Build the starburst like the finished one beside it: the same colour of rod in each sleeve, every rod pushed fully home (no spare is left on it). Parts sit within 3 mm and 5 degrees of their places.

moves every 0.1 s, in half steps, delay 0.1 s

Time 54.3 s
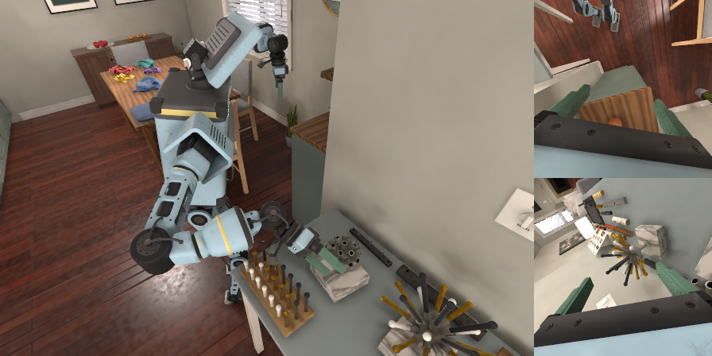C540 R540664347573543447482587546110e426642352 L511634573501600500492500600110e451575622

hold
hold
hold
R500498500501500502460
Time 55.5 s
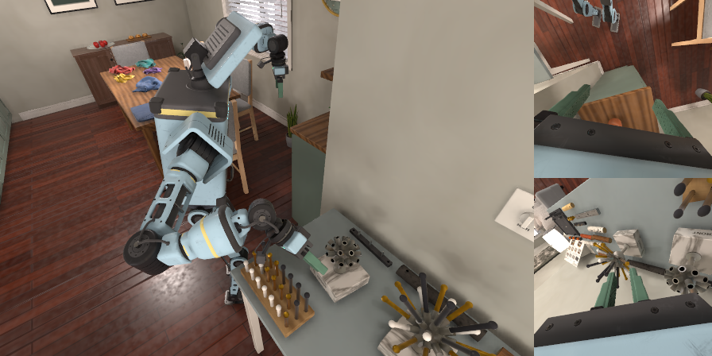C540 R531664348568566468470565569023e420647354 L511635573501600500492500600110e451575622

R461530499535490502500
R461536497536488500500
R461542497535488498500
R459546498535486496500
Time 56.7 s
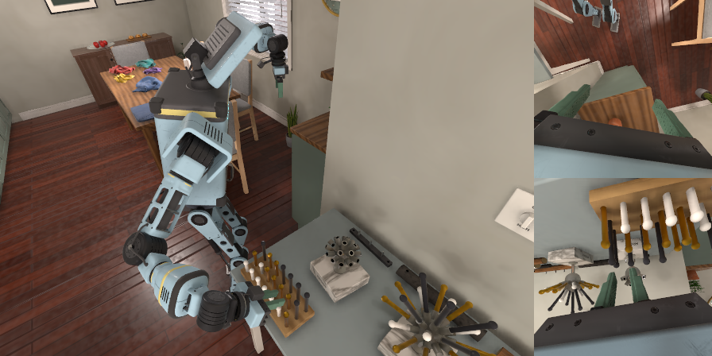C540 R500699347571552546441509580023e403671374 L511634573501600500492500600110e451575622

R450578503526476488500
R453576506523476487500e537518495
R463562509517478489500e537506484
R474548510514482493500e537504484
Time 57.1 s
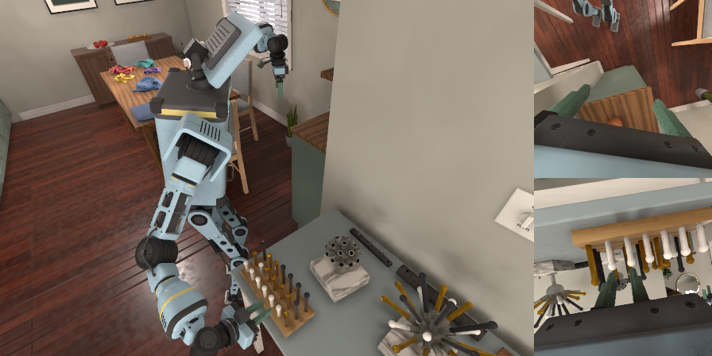C540 R491714348566538565430502571023e409675374 L511635573501600500492500600110e451575622

R488528509509488495500
R496516508503492497500
R501506504502496499500
hold
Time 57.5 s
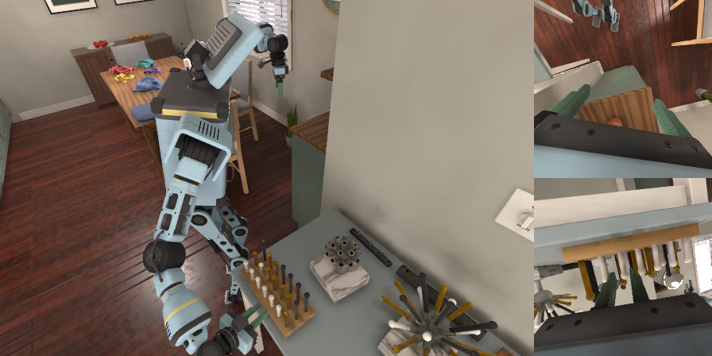C540 R489719350562531572424501565023e415676372 L511634573501600500492500600110e451575622

hold
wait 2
R510504509498498501500
R520508518498496501500
R525510527498496501500
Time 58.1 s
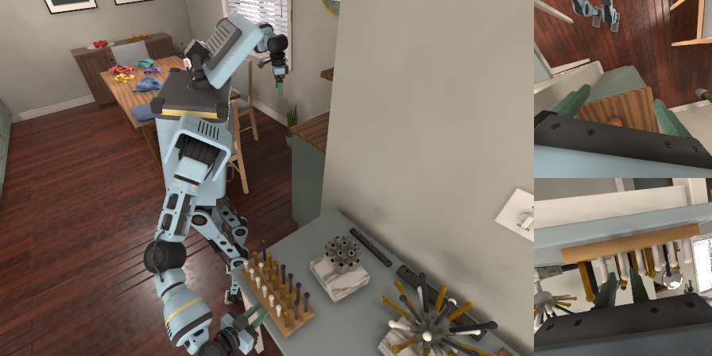C540 R489719350561531573423500564023e416677372 L511634573501600500492500600110e451575622

R528512530
R525512527500498500500
R519510523
R513508517
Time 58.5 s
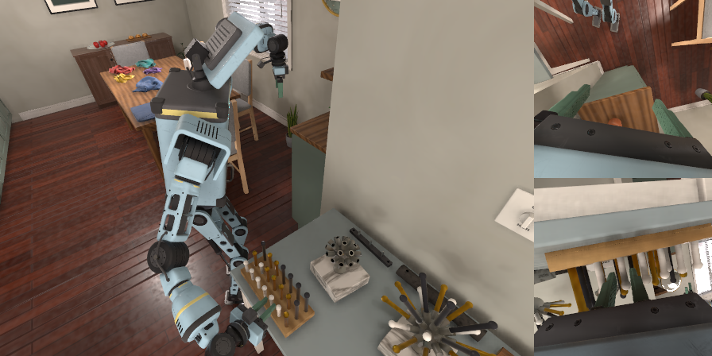C540 R495722356559532574422501563023e418679373 L511634573501600500492500600110e451575622

R510504511
hold
R501500502
R498500501500500500477
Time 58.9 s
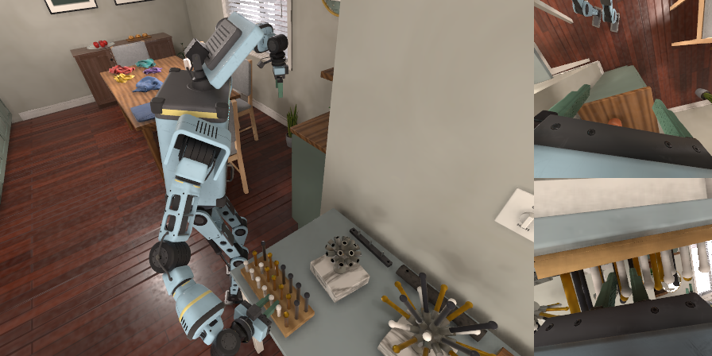C540 R497723359559532574422501562023e418681375 L511634573501600500492500600110e451575622

hold
R500500500
hold
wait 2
R500482500
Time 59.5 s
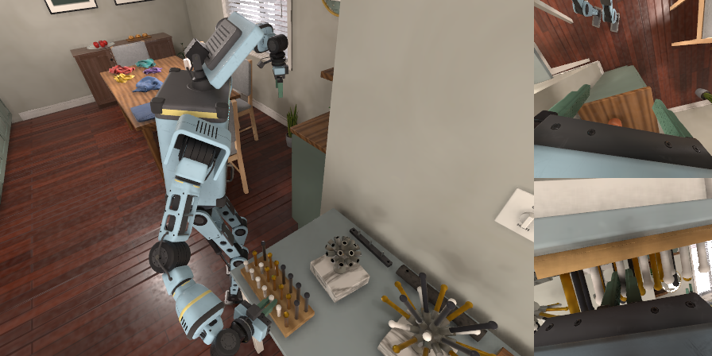C540 R497723359559532574422501562010e418681375 L511634573501600500492500600110e451575622

R500462500
R500450500
R499446498e478478491
R500430496
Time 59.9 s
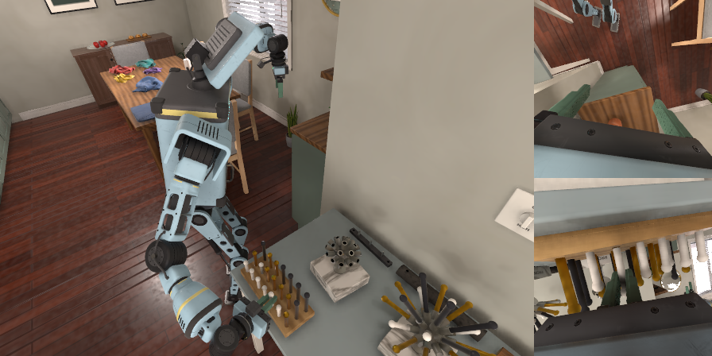C540 R497715359559532574422501562010e413677374 L511634573501600500492500600110e451575622

R505416492502500499500
R519406495510494503500
R537400501518488504500
R555408510522484507500e550466456
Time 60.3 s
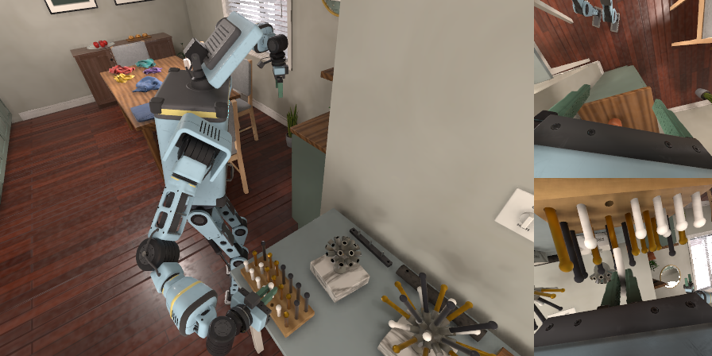C540 R499699358558531576421498561010e412673370 L511635573501600500492500600110e451575622

R569420515521486511500
R580432522516488515500
R586444526511490517500
R594454529507494519500
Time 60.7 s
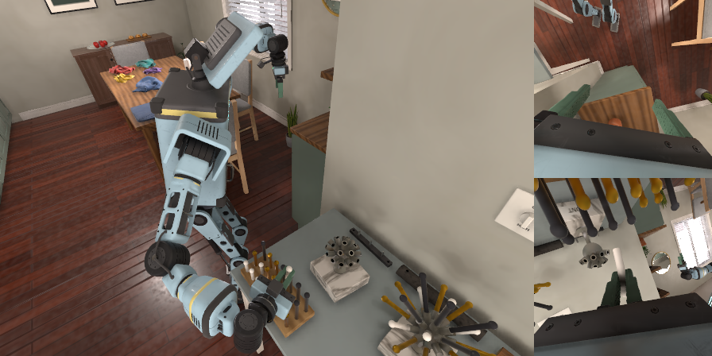C540 R516679362546524586416481550010e430664359 L511634573501600500492500600110e451575622

R596464531501498521500e574452471
R598472530496500523500e575442472
R596480529492504524500e573442479
R584490525491508522500e565454487
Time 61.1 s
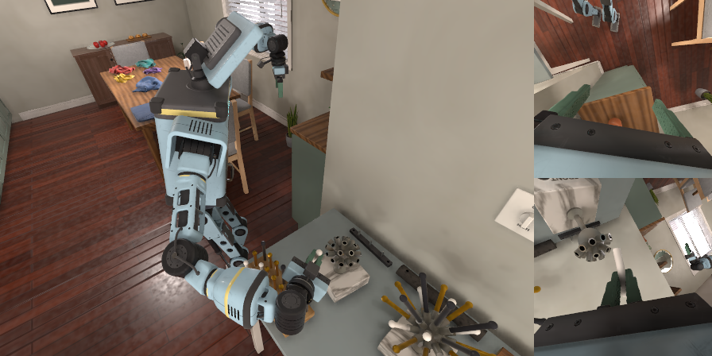C540 R536672369539531587419467549010e447653354 L511634573501600500492500600110e451575622

R569494519490508519500e551462494
R562500518490508519500
R564500517488510519500
R566506518483514523500e560512518
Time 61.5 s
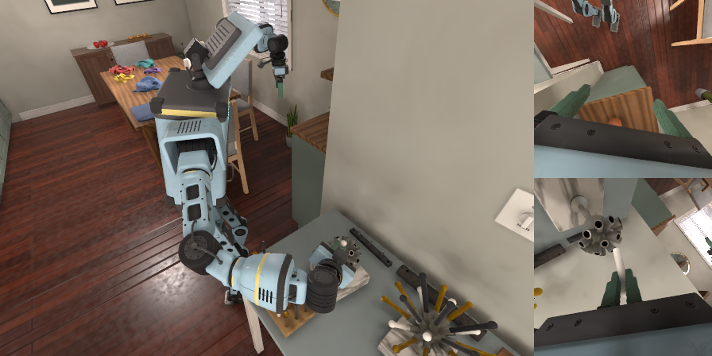C540 R550671373539542582427460555010e456647353 L511634573501600500492500600110e451575622

R568508518481516524500e562518524
R568510516482518526500
R562512513480520527500
R557512511479520525500
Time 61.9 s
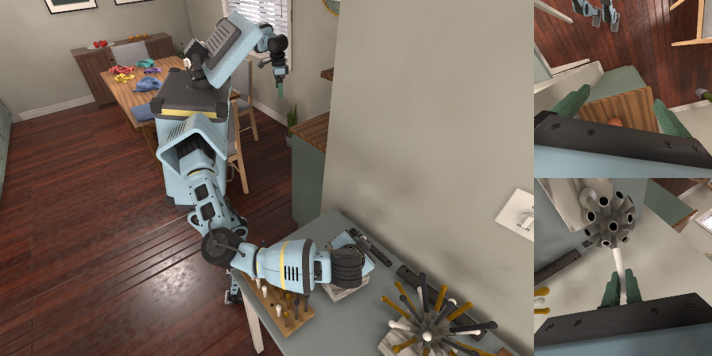C540 R564673376538559571442455568010e470650358 L511635573501600500492500600110e451575622

R550516507479520523500
R545518507479520523500
R542518504479522523500
R537520501480522522500
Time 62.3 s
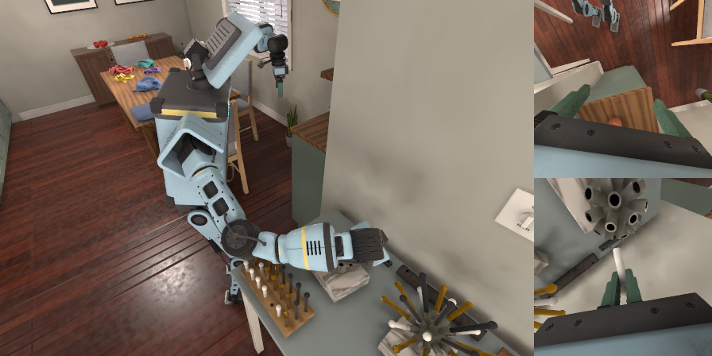C540 R575676378536576555462459583010e482648364 L511634573501600500492500600110e451575622

R532522501480522522500
R528524500480524522500
R525524499480524522500
R520524497480524522500
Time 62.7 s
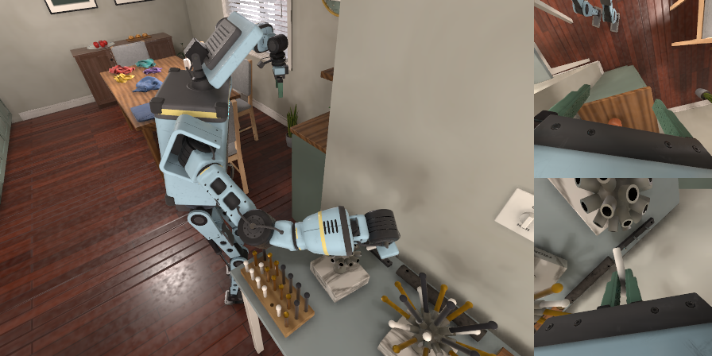C540 R583681378530588536484467593010e492646370 L511634573501600500492500600110e451575622

R518524496480524522500
R513526495480524522500
R509526497480524522500
R505524496480524520500
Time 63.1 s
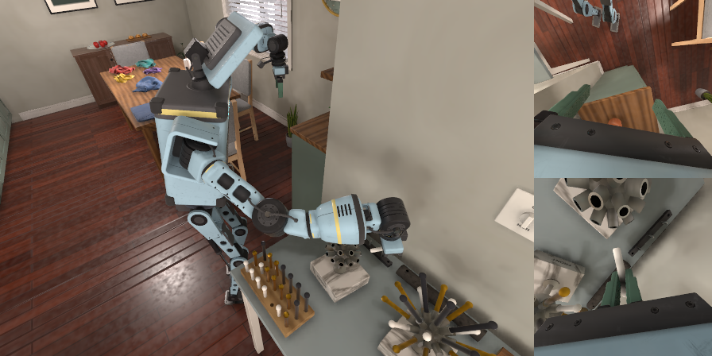C540 R587687377519596518506480598010e501643378 L511634573501600500492500600110e451575622

R500520496483522517500
R494516496487520516500
R492512496489516510500
R495506498492510507500
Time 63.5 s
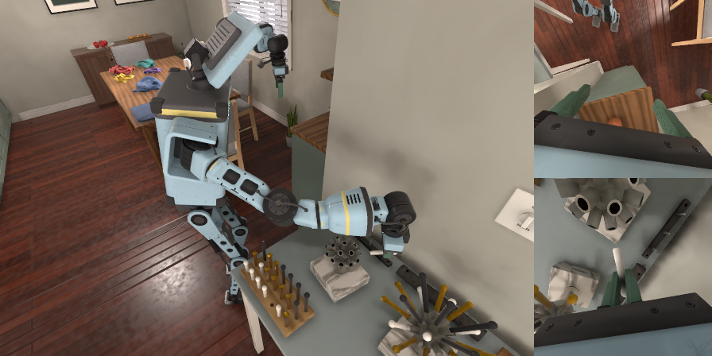C540 R587691376507600504525495597010e507641385 L511634573501600500492500600110e451575622

R496502500496504506500
R498500501
R500502500500500500500
hold
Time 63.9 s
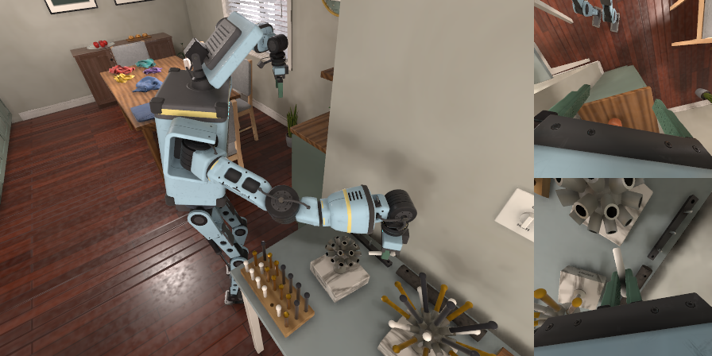C540 R586692375503600499529500596010e508641387 L511634573501600500492500600110e451575622

R500500500
hold
hold
R484508504501498502500
R472518506
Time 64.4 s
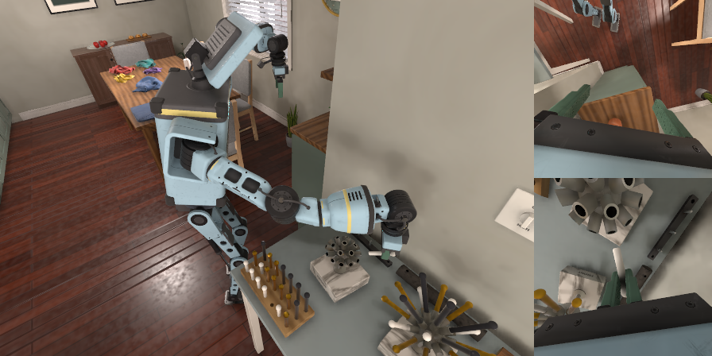C540 R586692375503600499530500596010e508641386 L511634573501600500492500600110e451575622

R474516505
R482508504
R489504504
R489504504
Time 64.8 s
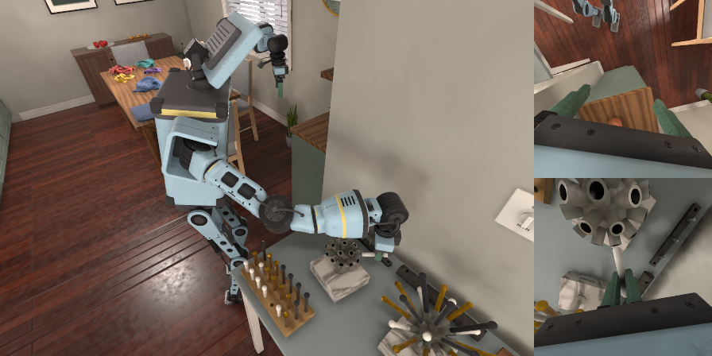C540 R581695376503600499529500596010e503645381 L511634573501600500492500600110e451575622

R489504504
R488504502
hold
hold
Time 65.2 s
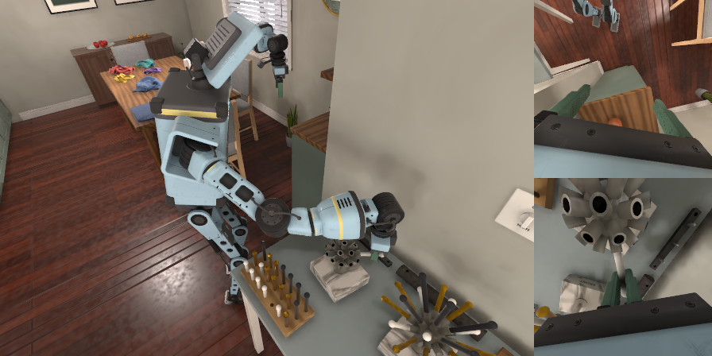C540 R578696377502600500529500596010e500647379 L511634573501600500492500600110e451575622

R500500500
hold
R498502501
R492504503
R484506504
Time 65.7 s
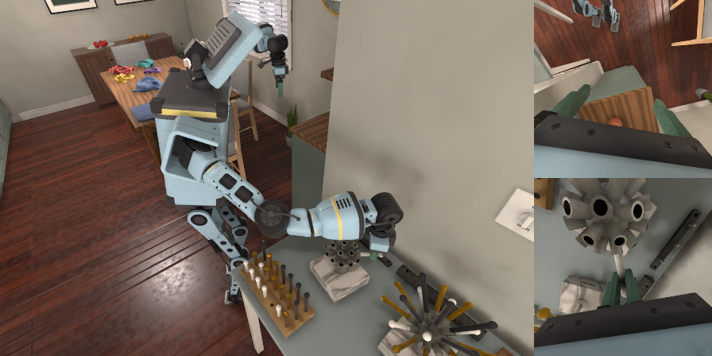C540 R578696378503600500529500596010e500647379 L511634573501600500492500600110e451575622

R481508505
R484506504
R490504502
R492504503
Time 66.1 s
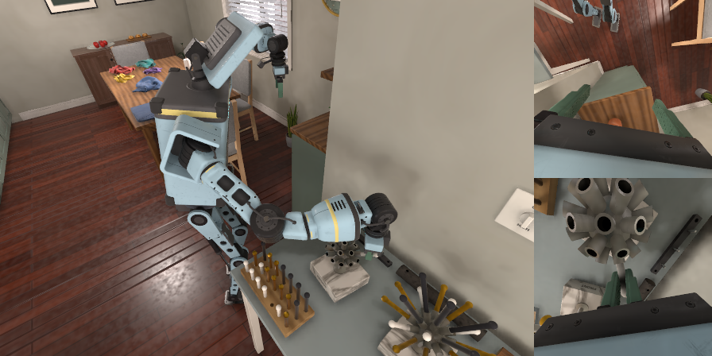C540 R575697379503600499529500596010e497648376 L511634573501600500492500600110e451575622

hold
hold
R492504503501498504513
hold
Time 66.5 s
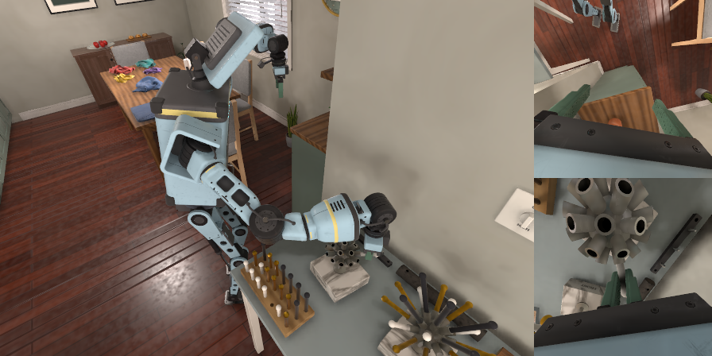C540 R575697379504600499529500596011e496649375 L511635573501600500492500600110e451575622

hold
hold
R502498499
R500480500
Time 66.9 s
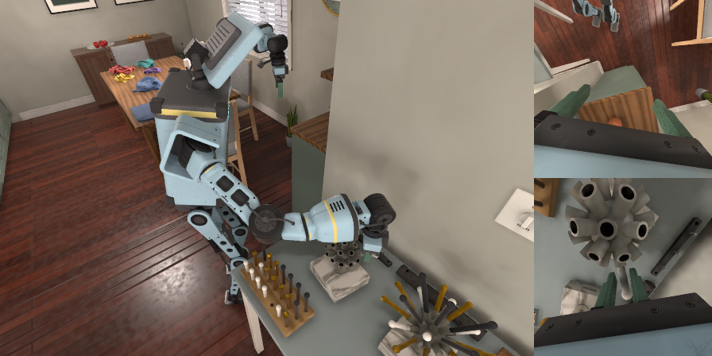C540 R574697379502600500528499596023e496649375 L511634573501600500492500600110e451575622

R498460501
R500454504503498497500
R499458509508492493500
R498468518515488488500e478490476
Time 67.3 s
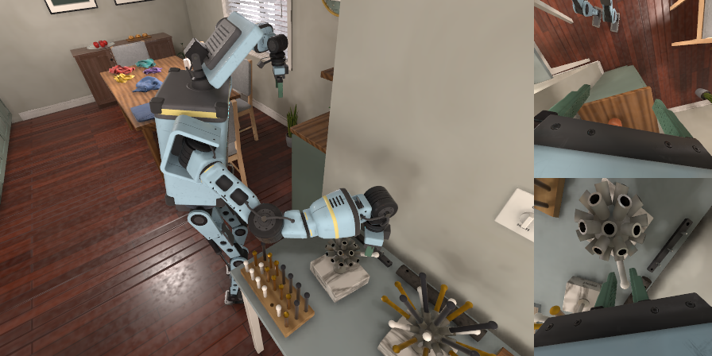C540 R574689380504600502526497596023e496647374 L511634573501600500492500600110e451575622

R496476525522484484500e471496472
R497478531525482480500
R495478534524482478500
R493482534524484478500
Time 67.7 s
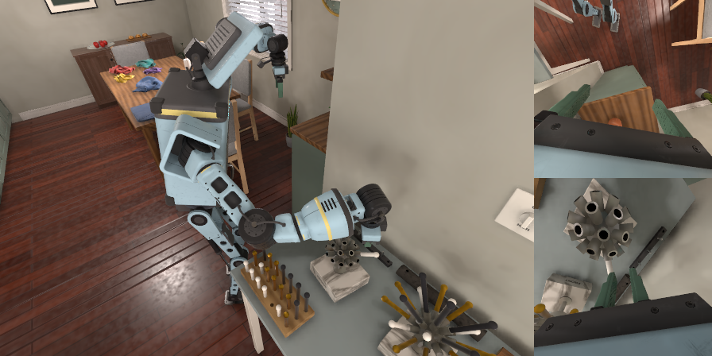C540 R573684385516597518513480597023e491646369 L511634573501600500492500600110e451575622

R494482530526484478500
R494482525526484478500
R493482522525484476500
R492482518525486476500
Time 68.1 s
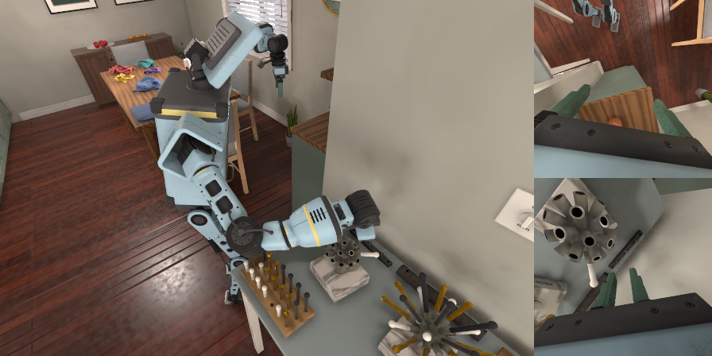C540 R572680392528588538496461592023e483648364 L511634573501600500492500600110e451575622

R488484513525488476500
R486486507525490474500
R483486500525490474500
R478488491524490472500
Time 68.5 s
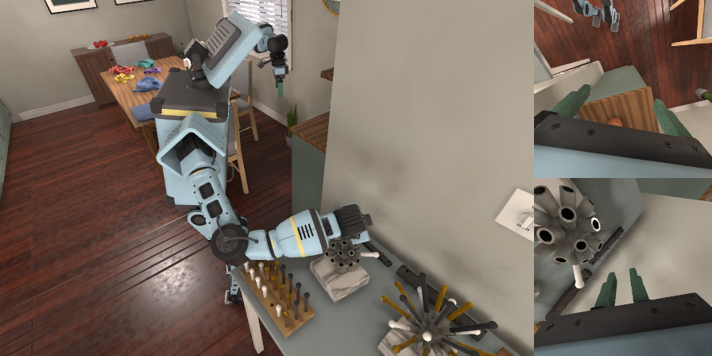C540 R569676394539573556479447582023e473649359 L511634573501600500492500600110e451575622

R472492482522492473500
R468496476516496475500e439476473
R468498471513500478500e444468476
R468500471512500481500
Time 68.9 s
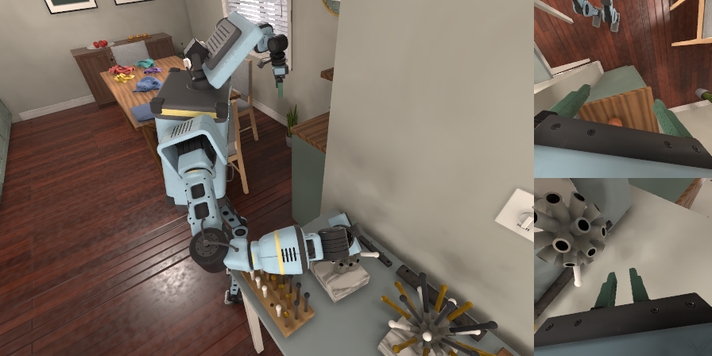C540 R563674391549555568464442573023e461647354 L511635573501600500492500600110e451575622

R467504469508500482500
R464510466505502485500e451530501
R463508464503502486500
R461510463503502486500
